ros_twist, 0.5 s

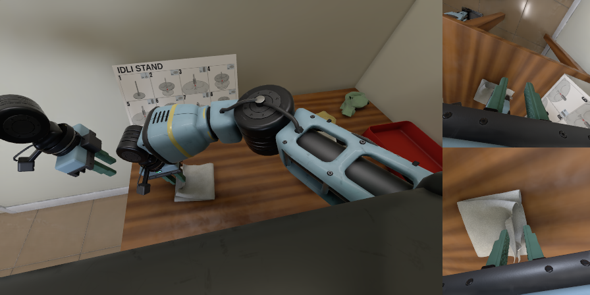R 440 78 31, -3 -29 -96, 10 95 -29, 26. L 457 241 144, 5 -25 -97, 99 16 1, 30. Base. Camera 156 -14 562, 58 -12 -80, -20 -98 0

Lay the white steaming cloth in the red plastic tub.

right_twist: {linear: {x: 0.002, y: 0.039, z: 0.013}, angular: {x: 0.13, y: -0.01, z: 0.00}}
right_gripper: {position: 0.026}
left_twist: {linear: {x: 0.000, y: 0.000, z: 0.000}, angular: {x: 0.00, y: 0.00, z: 0.00}}
left_gripper: {position: 0.030}
cmd_vel: {linear: {x: 0.000, y: 0.000}, angular: {z: 0.000}}
